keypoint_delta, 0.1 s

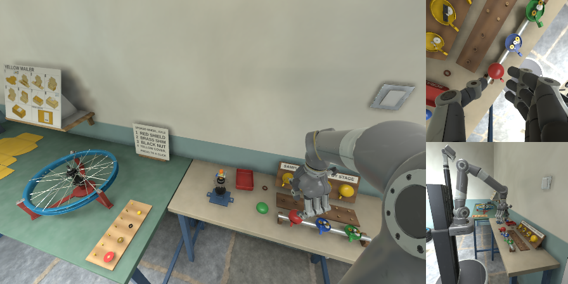R 337 579 360, 10 99 -3, 23 -5 -97, 39, tips 0 -32 175, 30 30 177, 0 30 178, -30 30 178. Base. Camera 734, 0 62 78, 100 0 0

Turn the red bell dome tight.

R507507500497500495497498495t500500500i500500500m500500500r500499500 B500500500
